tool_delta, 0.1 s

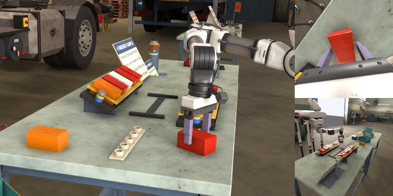R 157 388 1079, 0 100 -1, -67 0 -75, 76. Base. Camera 427, 1 25 97, 100 -4 0

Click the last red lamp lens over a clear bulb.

R500500500500500500474 B500500500
